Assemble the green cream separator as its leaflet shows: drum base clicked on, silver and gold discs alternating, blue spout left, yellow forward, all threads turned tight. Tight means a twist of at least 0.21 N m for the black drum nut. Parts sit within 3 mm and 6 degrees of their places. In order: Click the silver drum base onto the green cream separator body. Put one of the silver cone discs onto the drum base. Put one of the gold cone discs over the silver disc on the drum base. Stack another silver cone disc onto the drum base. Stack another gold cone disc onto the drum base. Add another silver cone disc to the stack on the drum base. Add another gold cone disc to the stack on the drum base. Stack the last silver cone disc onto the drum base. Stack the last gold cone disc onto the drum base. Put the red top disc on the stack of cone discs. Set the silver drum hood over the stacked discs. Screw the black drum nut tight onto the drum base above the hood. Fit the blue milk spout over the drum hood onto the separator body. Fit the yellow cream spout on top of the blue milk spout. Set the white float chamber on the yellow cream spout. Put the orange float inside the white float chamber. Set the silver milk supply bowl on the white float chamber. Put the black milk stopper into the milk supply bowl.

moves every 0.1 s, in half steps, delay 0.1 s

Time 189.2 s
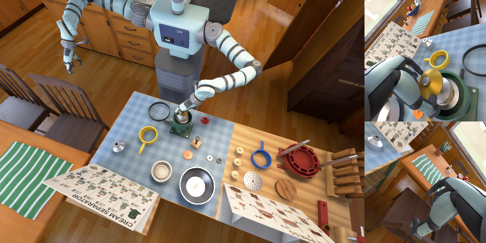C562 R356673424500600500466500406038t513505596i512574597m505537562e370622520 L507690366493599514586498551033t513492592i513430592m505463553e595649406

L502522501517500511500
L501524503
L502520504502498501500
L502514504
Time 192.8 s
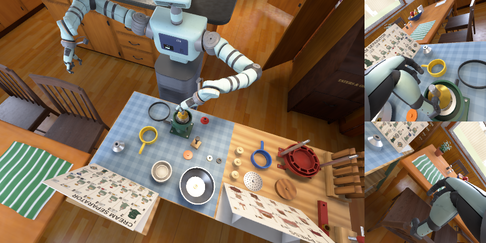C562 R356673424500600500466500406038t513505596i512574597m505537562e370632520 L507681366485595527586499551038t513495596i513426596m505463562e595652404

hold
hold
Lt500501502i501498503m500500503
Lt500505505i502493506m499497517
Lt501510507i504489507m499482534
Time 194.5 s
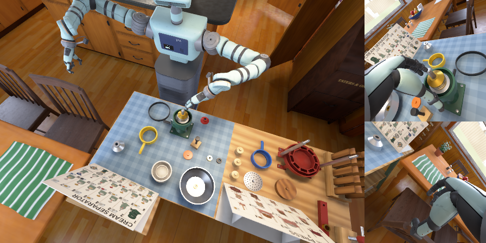C562 R356673425500600500466500406038t513505596i512574597m505537562e370632520 L523679372489597519586500551065t512500606i520423606m505421605e608645416

L551584520490500494500t500497498i500505500m500511500
R500498500 L547586520490500494500t500493499i500504500m500505500
L544586520490500494500t500499500m500501500
L544586520488502493500t500495500i500505499m500503499
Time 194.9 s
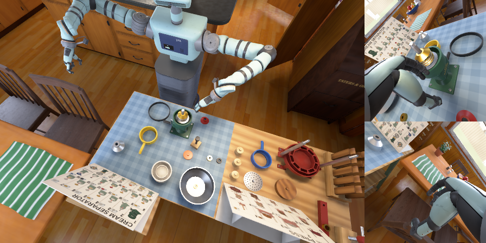C562 R356673424500600500466500406038t513505596i512574597m505537562e370632520 L534697376493599512586500551048t513493604i520432606m505433606e615642427

L542588519488502493500i500503500m500502500
L538590519490500494500t500497500i500501500
L530586516492500495500t500493500i500503500m500503500
L521574511493500496500t500499500i500501500m501500500
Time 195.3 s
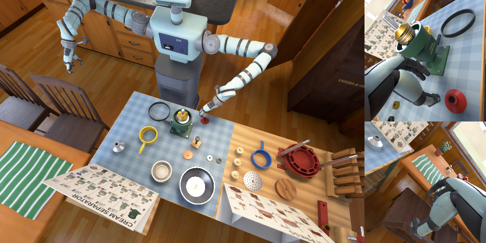C562 R356673424500600500466500406038t513505596i512574597m505537562e370632520 L543717380498600503586500551041t513489604i520435605m505435605e617642430

L511544505t500499500i500499500m500499500
Li500498500
hold
L501496503
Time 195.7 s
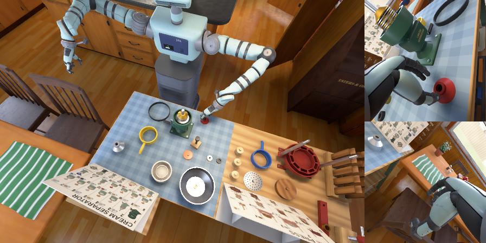C562 R357673424500600500466500406038t513505596i512574597m505537562e370632520 L546728381500600500586500551039t513487605i520435605m505435605e617647429

L501498503
L502506501
L500514500
L499518502
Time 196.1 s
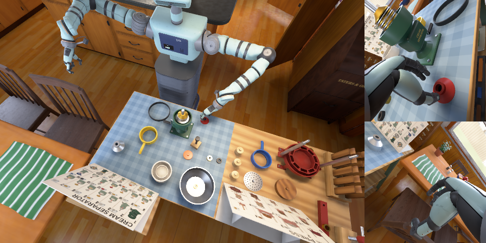C562 R356673424500600500466500406038t513505596i512574597m505537562e370632520 L546729381500600500586500551039t513487605i520435605m505435605e617647429

L501520503
L502522501
L500524500
L501520503
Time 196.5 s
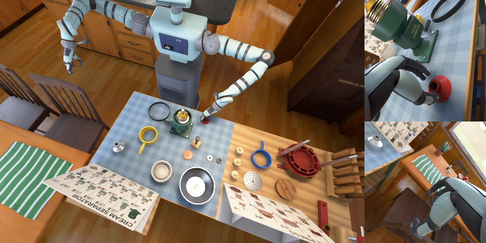C562 R356673424500600500466500406038t513505596i512574597m505537562e370632520 L546734381500600500586500551039t513487605i520435605m505435605e617652428

L501512503
L502504501
hold
hold
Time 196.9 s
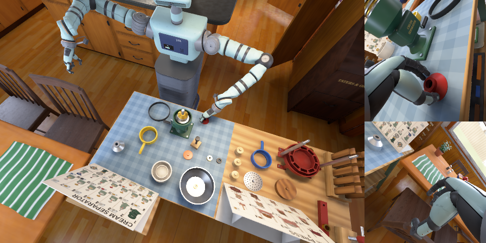C562 R356673424500600500466500406038t513505596i512574597m505537562e370632520 L546738381500600500586500551039t513487605i520435605m505435605e617654428

Lt500497500i500503500m500503500
Lt500495500i500505500m500505500
Lt500495500i500505500m500505500
Lt500495500i500505500m500505500
Lt500496500i500505500m500505500
Lt500496500i500505500m500505500
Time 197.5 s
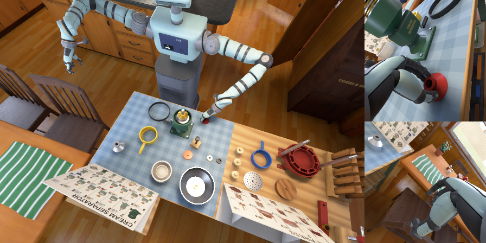C562 R356673424500600500466500406038t513505596i512574597m505537562e370632520 L546738381500600500586500551029t513482605i520440605m505440605e617654428

Lt500501500i500505500m501500500
Li500505500m500499500
Li500505500
Lt500493499i500501499m500504499
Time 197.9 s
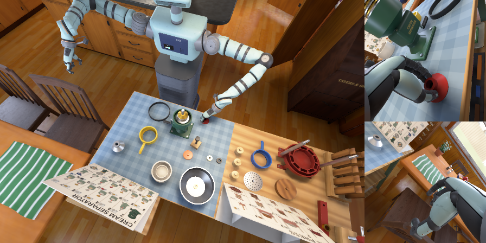C562 R356673424500600500466500406038t513505596i512574597m505537562e370632520 L546737381500600500586500551026t513482605i520445606m506442606e617654428

Lt501488498i499501499m500505498
L499492502
L499482502t501492498i499503499m500503499
L501472503i499505499
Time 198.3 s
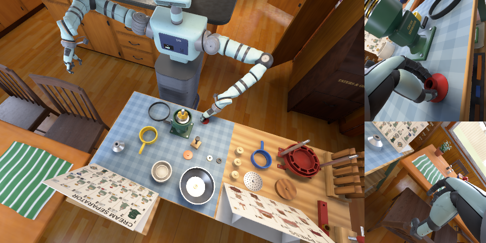C562 R356673424500600500466500406038t513505596i512574597m505537562e370632520 L546737381500600500586500551022t513479604i520445605m505444604e617654428

L499460502t501493499i499507499m500503500
L488442497500510500500t501492498i499507498
L476424492500520500500t501490498m500504499
L465410488500526500500t501488497i499508498m500504499
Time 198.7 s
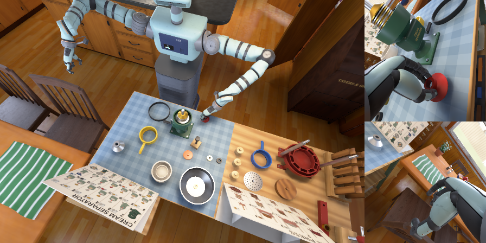C562 R357673424500600500466500406038t513505596i512574597m505537562e370632520 L545728381500600500588500548021t513479604i520445606m505445605e617648428

L457406485500528500500
L456404484500528500500t501486497i499509498m500505499e484500473
L456404484502528501500t501488498i499508498m500504499e481500469
L453404485501528503500t501490498i499507498m500503499e477510462
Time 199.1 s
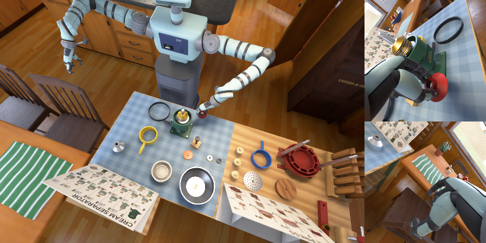C562 R356673424500600500466500406038t513505596i512574597m505537562e370631520 L536709377501600500596499530020t513478604i520445606m505446605e615646425

L453408485500526500500
L452406482500526500500
L450410483500528500500
L443416478500528500500
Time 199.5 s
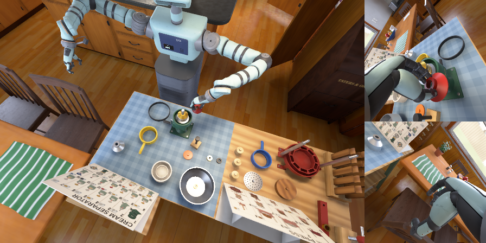C562 R356673424500600500466500406038t513505596i512574597m505537562e370631520 L526688373501600500600499509020t512478605i520445606m506446605e608648416

L437430477500528500500t502488497m500504499
L437458477500524500500t502487496i499508497m499505498
L442488480500518500500t502486496i499509497
L461512487499510502500
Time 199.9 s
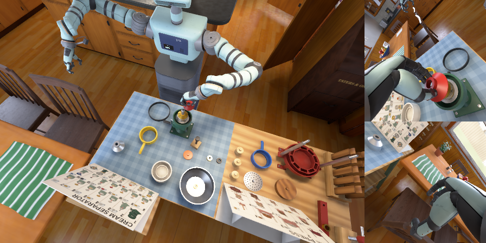C562 R356673424500600500466500406038t513505596i512574597m505537562e370631520 L512674368501600501599499488020t513478605i520445606m505446605e593649402

L484524495
L498518499t501489497i499508498m500503499
Lt501491498i499507498m501502499
hold
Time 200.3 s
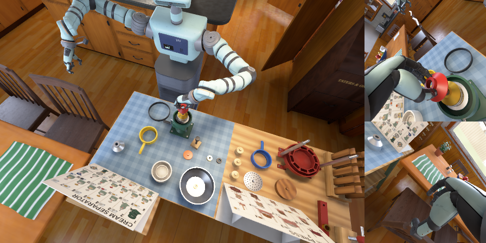C562 R356673424500600500466500406038t513505596i512574597m505537562e370632520 L506678366500600500599500484020t513478604i520445605m505446605e587652399

hold
L503502502489500507500
L507508504480500513500
L507522504484500511500
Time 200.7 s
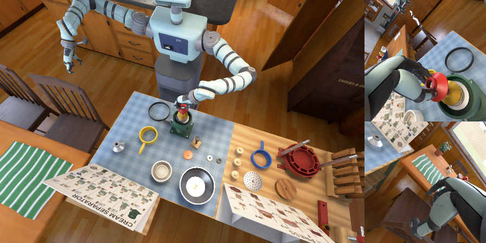C562 R356673424500600500466500406038t513505596i512574597m505537562e370631520 L506678366498600497599501484020t513478604i521445605m506446605e589653399

L503536502
L502538501
L502532501
L501524503
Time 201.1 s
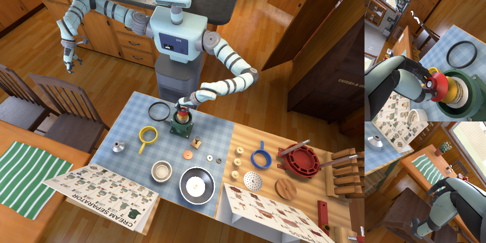C562 R356673424500600500466500406038t513505596i512574597m505537562e370632520 L507685366494599490599505484020t513478604i521445605m506446605e593658402

L501518503
L502514501
L502510501
L501506503
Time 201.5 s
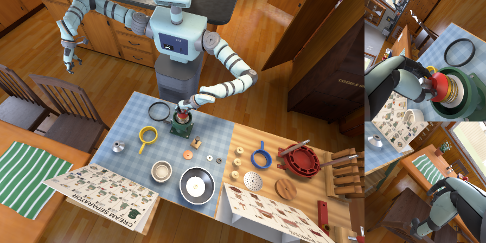C562 R356673424500600500466500406038t513505596i512574597m505537562e370632520 L507691366494599490599505484020t513478604i521445605m506446605e593660402

L501504503
hold
Lt502489498
Lt502490498
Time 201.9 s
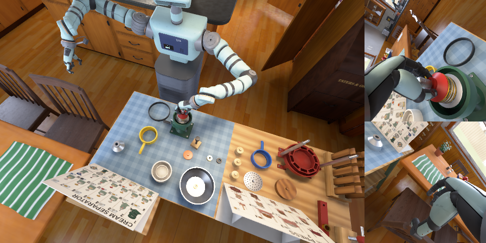C562 R356673424500600500466500406038t513505596i512574597m505537562e370631520 L507692366494599490599505484020t513478604i521445605m506446604e593661402

Lt502489498i498508498
Lt502491498i499506499
L502498501t500497500i500502500m500501500
L502496501t500501500i500499500m500499500
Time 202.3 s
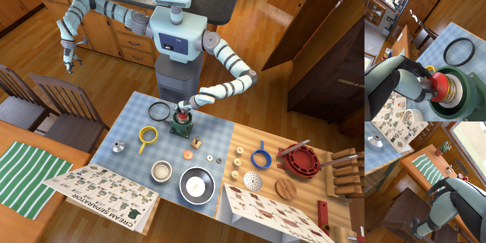C562 R356673424500600500466500406038t513505596i512574597m505537562e370631520 L507692366494599490599505484020t513479605i520445606m506446605e593661402

L501492503t500501500m500498500
L501490503t500502500i500498500m500498500
L502484501t500502500i500498500m500497500
L502476501t500506499i500493499m500494500
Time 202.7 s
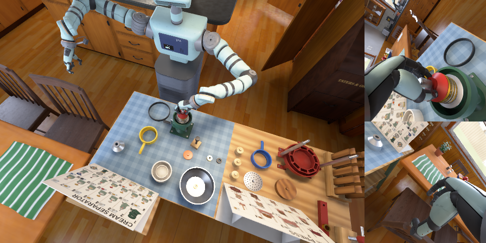C562 R356673424500600500466500406038t513505596i512574597m505537562e370632520 L507691366494599490599505484025t513481605i521443606m506444605e593660402

L501464503t500506499i500492499m500492500
L501456503t500505500
L502456501t500502500
L502460501502498501500
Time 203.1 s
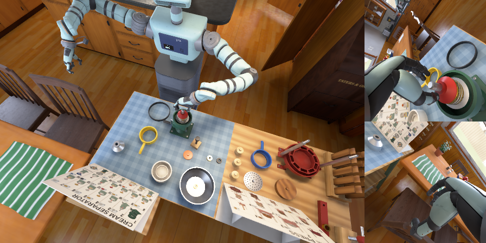C562 R356673424500600500466500406038t513505596i512574597m505537562e370632520 L507683366494599490599505484038t512487604i521436605m506436605e592657401

L502462501505488508500
L501468498507478516500e517486511
L500470496507474519500e521490515
L500470493506472520500
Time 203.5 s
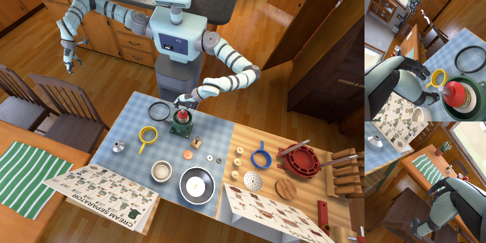C562 R356673424500600500466500406038t513505596i512574597m505537562e370632520 L506676365487599493599512495039t512486604i521435605m506435605e594653403

L501472491505472522500
L498476492505472522500
L498474492503472521500
L497474493503474518500
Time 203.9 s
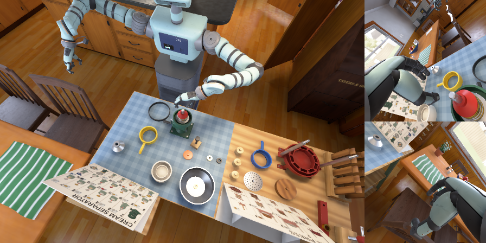C562 R356673424500600500466500406038t513505596i512574597m505537562e370631520 L505670363473596492595528517039t512486604i521435605m506435605e598652406

L499482497501484513500
L500492500500494504500
L502498501
hold
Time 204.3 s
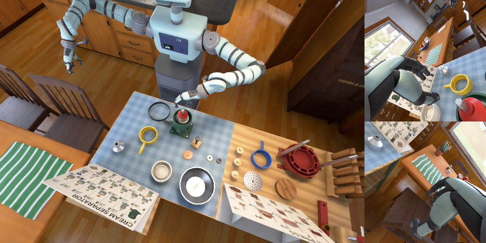C562 R356673424500600500466500406038t513505596i512574597m505537562e370631520 L505667362467594490590534527039t512486604i521435605m506435605e601651408

hold
hold
B501503500
B503510500
B507521500
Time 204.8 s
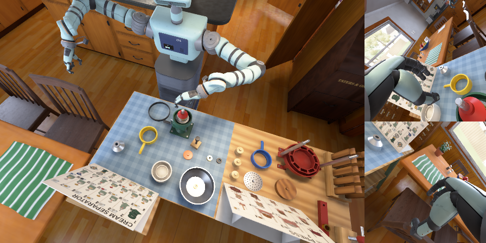C562 R356673424500600500466500406038t513505596i512574597m505537562e370631520 L505667362468594490590534527039t512486604i521435605m506435605e601651408

B511532500
B514542500
B517550501
B519556501
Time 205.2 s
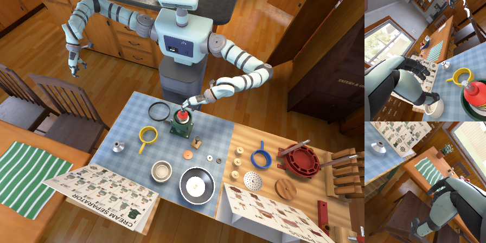C562 R367673416500600500466500406038t513505596i512574597m505537562e381631511 L515668353468594490590534527039t512486604i521435605m506435605e612652400

B520559500
B521561500
B521561501
B519558501
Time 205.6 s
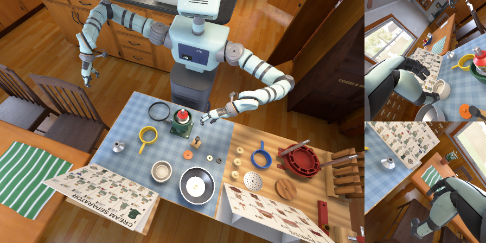C562 R389673399500600500466500406038t513505596i512574597m505537562e402631494 L537668337467594490590534527039t512486604i521435605m506435605e633651383

B518553500
B516547500
B513539500
B509529500
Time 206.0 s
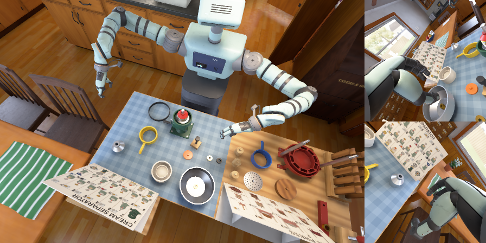C562 R410673383500600501467500406038t513505596i512574597m505537562e422631479 L558668321467594490590534527039t512486604i521435605m506435605e653651368

B506518500
hold
hold
hold
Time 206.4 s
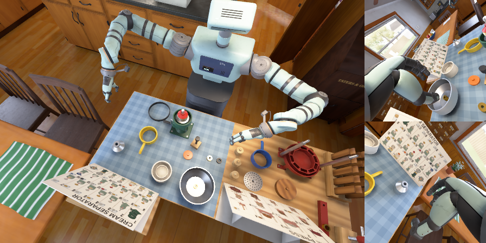C562 R417673377500600501467500406038t513505596i512574597m505537562e429631474 L566668315467594490590534527039t512486604i521435605m506435605e660651362

hold
hold
hold
hold
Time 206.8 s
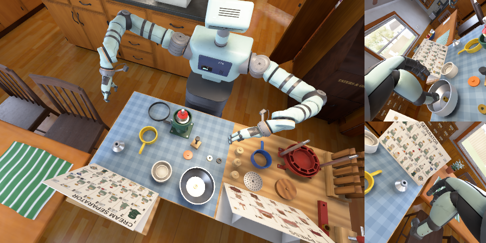C562 R416673378500600500467500406038t513505596i512574597m505537562e429631473 L564668316468594490590534527039t512486604i521435605m506435605e660651362

hold
hold
Ri501501501m500500501
Rt500497504i502505505m499501510
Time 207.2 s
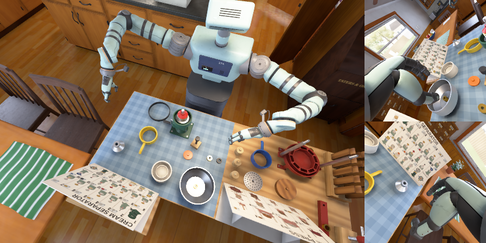C562 R416673378500600500467500406038t513505596i512574597m505537562e429631473 L564668316467594490590534527039t512486604i521435605m506435605e660651362

Rt501491507i504510507m499511528
Rt503487507i505510507m499537540
Rt502489504i505507504m501549532
Rt499494501i504502501m501542515
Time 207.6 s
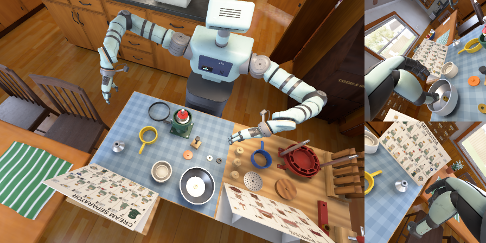C562 R416673378500600500467500406056t514497603i516585604m504546590e429631473 L564668316467594490590534527039t512486604i521435605m506435605e660651362

Rt498497500i502502500m501524502
hold
Ri501504499
R500510486500504500500t500506501i501495500m500493500
